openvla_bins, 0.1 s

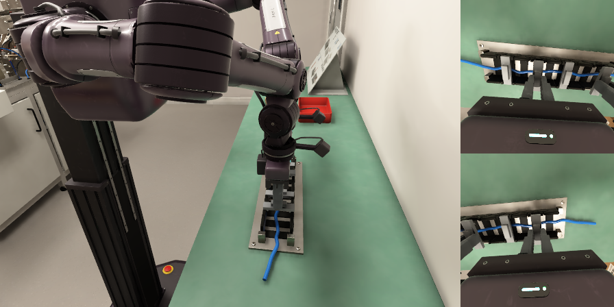R 110 106 698, 7 87 50, -19 50 -84, 13. L 138 35 820, 5 87 49, -19 50 -85, 13. Base. Camera 524, -6 -87 -49

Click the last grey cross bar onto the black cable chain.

128 130 130 128 128 128 0 127 130 130 128 128 128 0 128 128 128
